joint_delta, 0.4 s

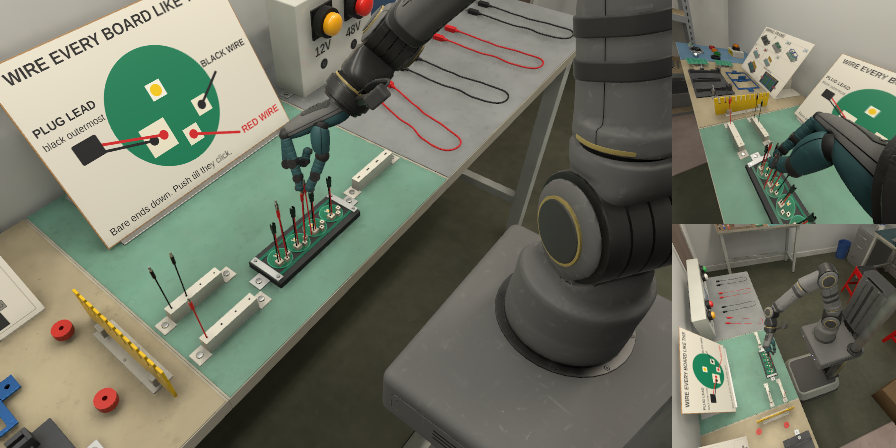R joints 35 14 20 124 57 50 -80, 411 52 156, -25 40 -88, 84 54 1, 0, tips 13 31 105, 14 44 106, 5 37 58. Torso joints 534. Base. Camera 18 404 635, 47 -49 -73, -75 -66 -4

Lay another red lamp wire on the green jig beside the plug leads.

R523576464419450535488500t500506498i500499499m500500501 B500500500
